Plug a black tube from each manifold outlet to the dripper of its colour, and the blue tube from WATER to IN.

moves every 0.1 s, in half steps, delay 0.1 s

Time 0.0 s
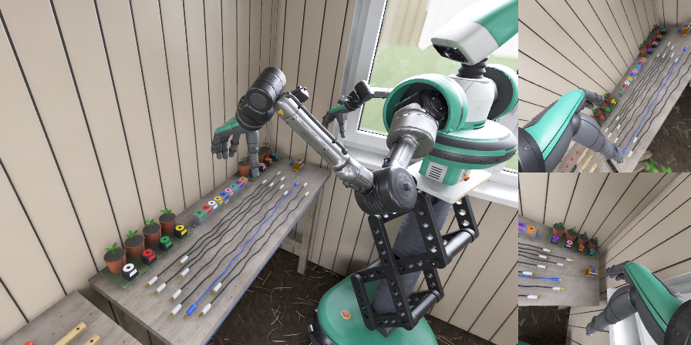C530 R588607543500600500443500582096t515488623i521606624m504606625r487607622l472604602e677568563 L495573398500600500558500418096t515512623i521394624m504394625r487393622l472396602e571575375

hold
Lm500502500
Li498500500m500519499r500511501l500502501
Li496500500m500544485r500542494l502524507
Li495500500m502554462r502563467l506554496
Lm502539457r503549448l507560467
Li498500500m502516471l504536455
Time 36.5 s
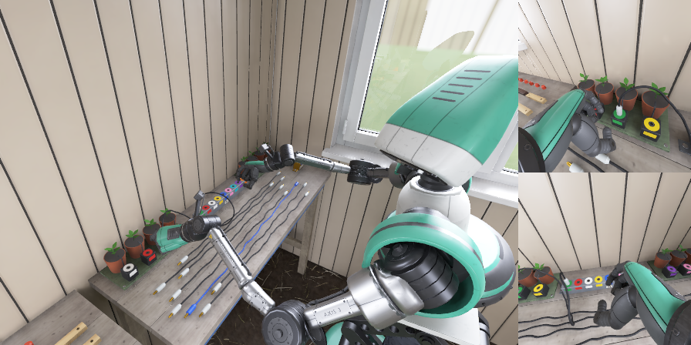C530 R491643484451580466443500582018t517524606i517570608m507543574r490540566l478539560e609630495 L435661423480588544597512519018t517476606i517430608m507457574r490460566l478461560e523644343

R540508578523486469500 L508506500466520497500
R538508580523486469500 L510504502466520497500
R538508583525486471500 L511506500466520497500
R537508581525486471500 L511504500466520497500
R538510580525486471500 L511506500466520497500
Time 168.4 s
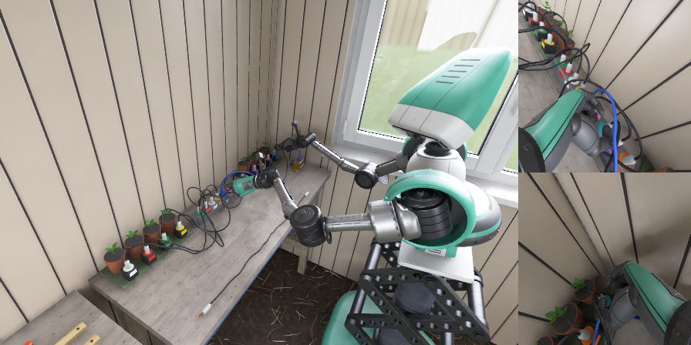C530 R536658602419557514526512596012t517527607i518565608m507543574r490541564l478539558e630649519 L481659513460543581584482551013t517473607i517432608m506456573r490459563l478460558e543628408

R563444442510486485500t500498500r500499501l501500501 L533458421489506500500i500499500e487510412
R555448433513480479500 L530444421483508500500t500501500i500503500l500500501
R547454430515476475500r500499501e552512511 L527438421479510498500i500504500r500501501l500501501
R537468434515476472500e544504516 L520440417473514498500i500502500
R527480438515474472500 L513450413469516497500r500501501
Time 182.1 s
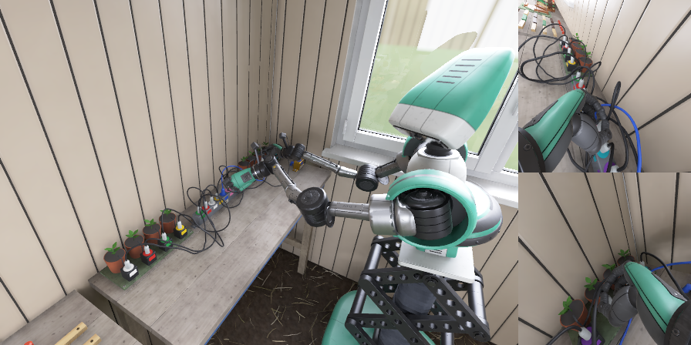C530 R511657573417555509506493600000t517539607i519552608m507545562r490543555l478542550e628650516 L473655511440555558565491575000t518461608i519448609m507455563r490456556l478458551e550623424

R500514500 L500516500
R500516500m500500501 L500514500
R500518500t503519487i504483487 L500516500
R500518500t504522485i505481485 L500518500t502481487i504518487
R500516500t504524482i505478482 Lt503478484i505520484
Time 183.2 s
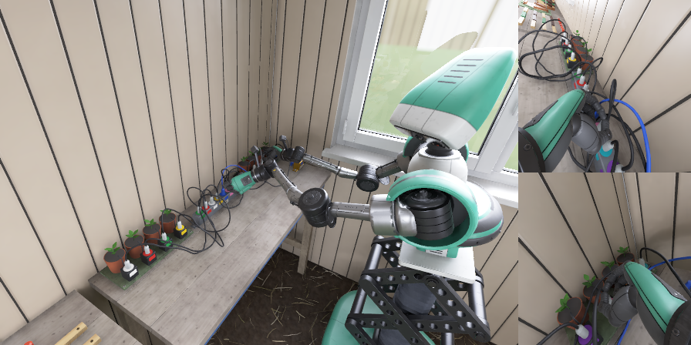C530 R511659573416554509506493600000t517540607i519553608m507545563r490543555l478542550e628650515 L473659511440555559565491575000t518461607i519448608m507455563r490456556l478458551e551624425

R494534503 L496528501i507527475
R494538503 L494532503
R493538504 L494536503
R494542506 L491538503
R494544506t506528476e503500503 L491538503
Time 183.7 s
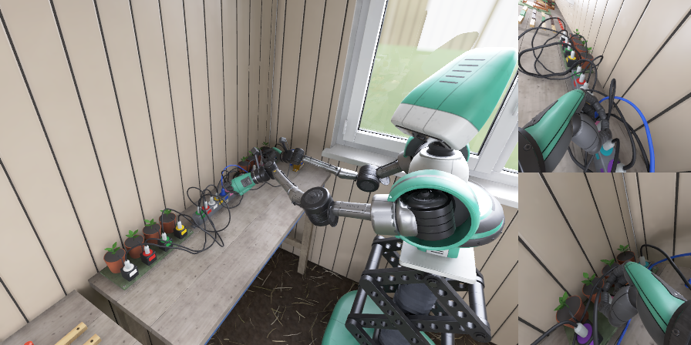C530 R511661573416553509506492600000t517540606i519553607m507545563r490543555l478542550e627650515 L473660511440554559566491575000t518461607i519448608m507455563r490456556l478458551e553624427

R494546506e504500507 L491540503e504500507
Re504502504 L491542503e503500506
Rt506528477
R494544506i507473478 Lt505471476
hold
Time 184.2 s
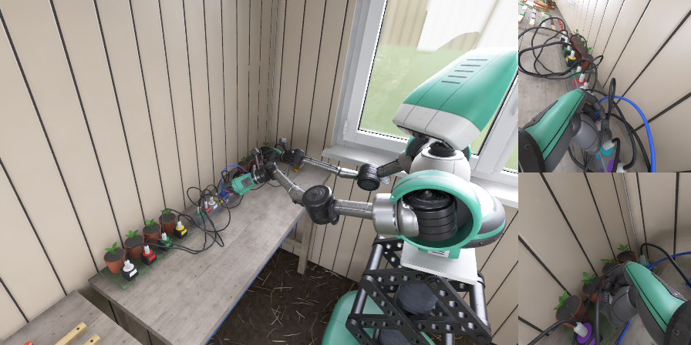C530 R511662573416553509506492599000t517540606i519554607m507545563r490543555l478542550e628649516 L473660511440554559566492575000t519460607i519447607m507455563r490456556l478458551e553623427

hold
R493530507t505525480i506475481m500500501r500499501l500500501 L491528503t504474479i506524480m500500501r500501501l500501501
R493516507t502512491i502488492m500499505r500500503l501498502 L491514503t501487492i502512491m500501505r500501502l501502502
R494506506t500496500i499505500m500498508r500498505l501497505 L491506503t499504498i499494499m499499507r500504506l501501505
R499500504t500489502i498512501m499500506r500498505l501498508 L493498501t499510501i498487500m499501509r500502508l500502505
R513494502t500487503i497513502m499500506r500499504 L506494489t499512502i497486501m500501507r500501507l500501503
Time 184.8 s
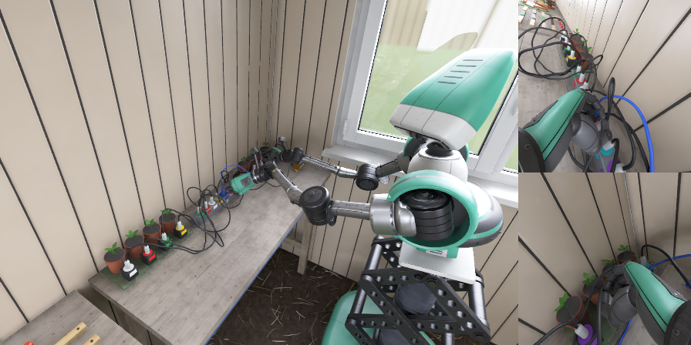C530 R510661573417555509506493600000t518538604i519556606m507543569r490542560l478539554e628650517 L473660512441555559566491575000t518462605i519446605m506455569r490460560l479460554e551623426

R528482498t500494502i499505502m500500502 L522492474t499505502i498491503r500500504l500500502
R550474491t500496500i499505501m500500502r500500502 L539490451t500504500i498488502l501500502
R564468486t499492501i499510500m500500502r500500502e562520512 L552486442t500508500i498486501e469522419
R578464480t498487500i498515499r500500502e572522514 L560478439t498513501i498487499l500500502
R585462476t498487502i498512502e578520511 L563468439t498513502i499491502e486528425
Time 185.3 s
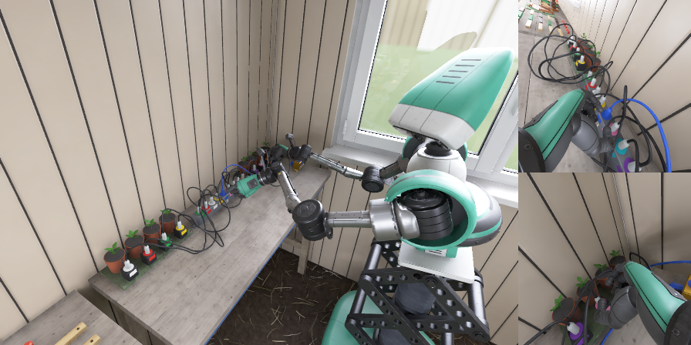C530 R521656572417555509506493600019t517523608i517572608m506544574r490541564l479539559e636653518 L481658502440555558565491575020t517476607i516425608m506456574r490460566l479461558e546627414

R588462473i499506502r500499501e576518507 L562456437i499496503l500500501
R588458470r500499501e575514506 L561448436
R590458469i500500501e575510506 L561442436
R584460472r500500501e571506504 L556446440
R554476481 L536466460
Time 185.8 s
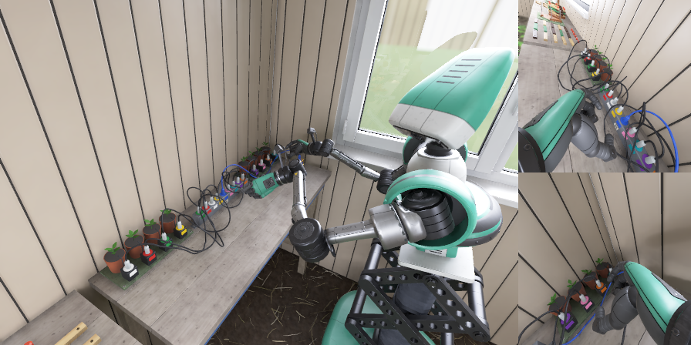C530 R545644564417554509506493600034t516513609i515581610m506544574r490540566l479539559e659657520 L498644486441555559566491575034t515487609i515419611m506456574r490460566l479461559e541631394

R521492493 L514488483
hold
hold
hold
L501498499
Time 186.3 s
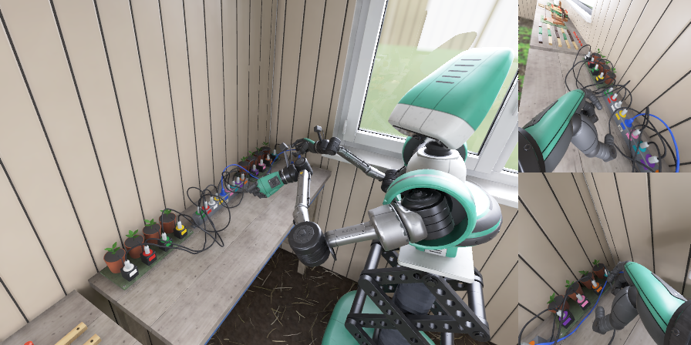C530 R547643563417555509506493600034t516513609i515581611m506544574r490540566l479539559e661657520 L499643484441555558565491575034t515487609i515419611m506456574r490460566l479461559e541631392

R501500499 L501498499
R501502499 L501498499
hold
hold
hold
Re495508489
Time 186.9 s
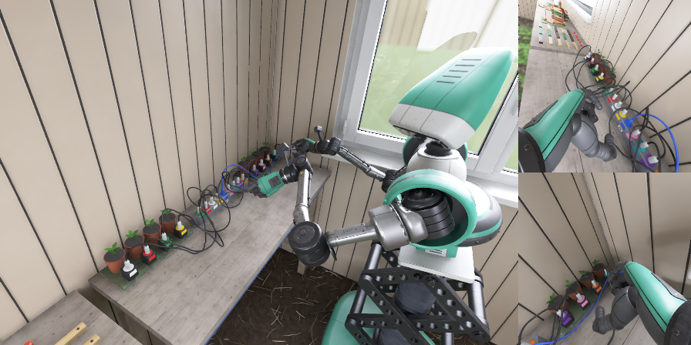C530 R548643563417555509506493600034t516513609i515581611m506544574r490540566l479539559e661657520 L500642483440555558565491575034t515487609i515419611m506456574r490460566l479461559e541631392

Re482520467
R500498500e473528449
Re467528440
Re466526439
Re467522443
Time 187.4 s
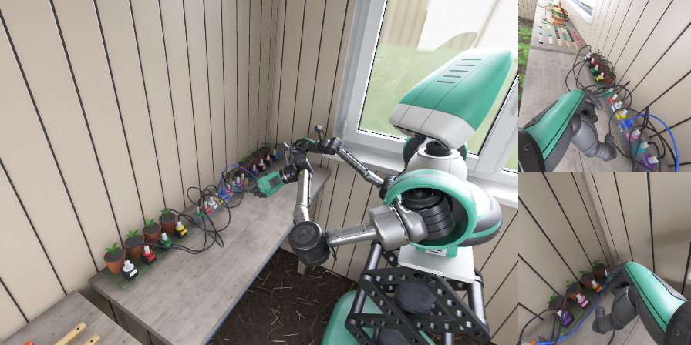C530 R548643563417555509506493600034t516513609i515581611m506544574r490540566l479539559e656662512 L500642483440555558565491575034t515487609i515419611m506456574r490460566l479461559e541630392

hold
hold
hold
hold
R520490492 L513488485
R537482487 L525476474
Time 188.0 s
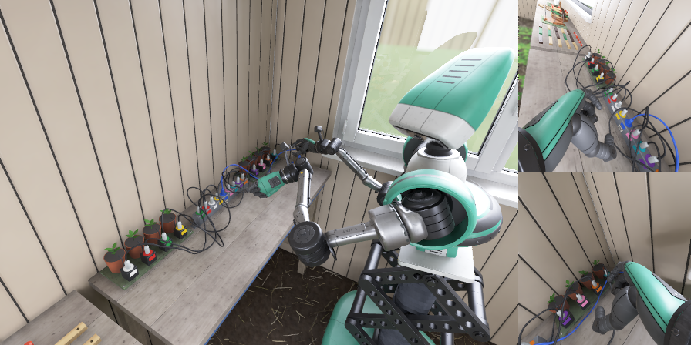C530 R548643563417555509506493600034t516513609i515581611m506544574r490540566l479539559e653665504 L500642483440555558565491575034t515487609i515419611m506456574r490460566l479461559e541631392

R531484489 L522478476
R513494496
R500500500
hold
R500500500
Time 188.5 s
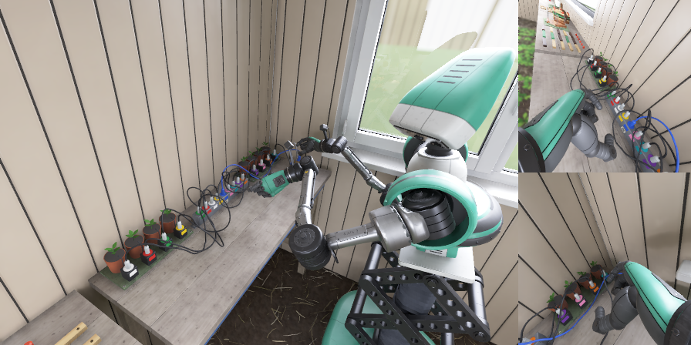C530 R553641561417555509506493600034t516513609i515581611m506544574r490540566l479539559e655665504 L503639480440555558565491575034t515487609i515419611m506456574r490460566l479461559e541631390

hold
hold
hold
hold
hold
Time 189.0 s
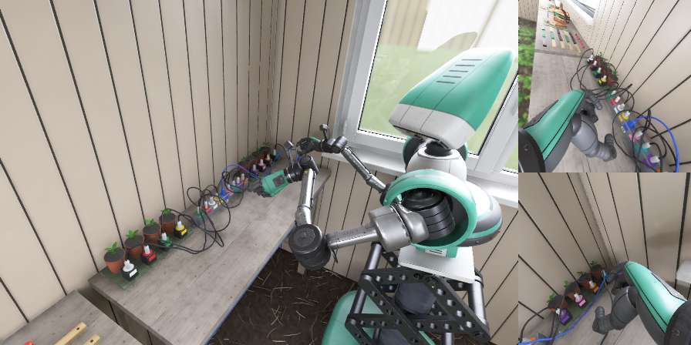C530 R553641561417555509506493600034t516513609i515581611m506544574r490540566l479539559e655665504 L503639480440555558565491575034t515487609i515419611m506456574r490460566l479461559e541630390

hold
hold
hold
hold
hold
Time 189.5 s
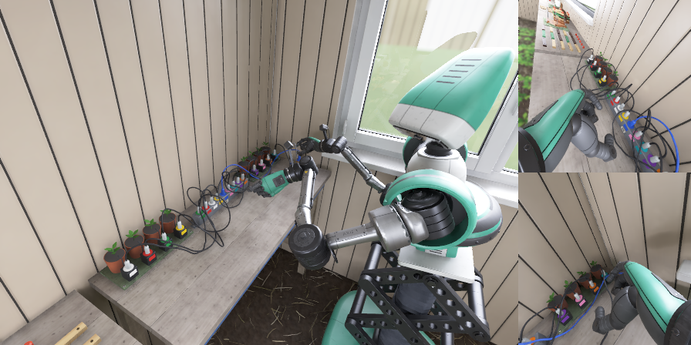C530 R553641561417555509506493600034t516513609i515581611m506544574r490540566l479539559e655665504 L503639480440555558565491575034t515487609i515419611m506456574r490460566l479461559e541630390

done
